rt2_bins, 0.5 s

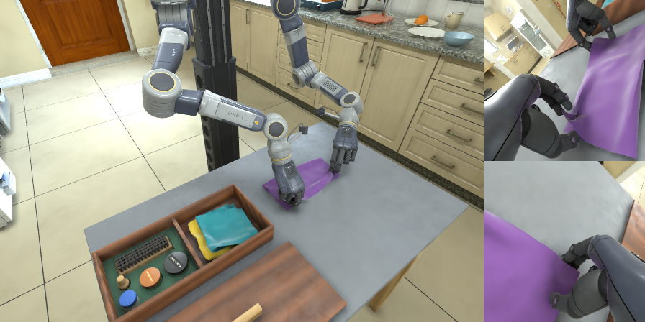R 533 -108 24, -24 -1 -97, 97 5 -24, 31, tips 15 24 125, 24 69 125, 7 70 125, -10 40 66, -21 39 59. L 527 110 27, 23 -30 -93, -57 73 -38, 31, tips 15 -24 124, 24 -70 125, 6 -70 125, -10 -40 66, -21 -39 59. Base. Camera 954 -519 654, -65 39 -65, 53 85 -3

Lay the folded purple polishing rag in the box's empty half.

0 129 127 148 128 128 128 173 128 128 128 128 128 128 128 128 128 128 128 128 128 128 128 129 131 146 128 128 128 174 128 128 128 128 128 128 128 128 128 128 128 128 128 128 128 128 128 128
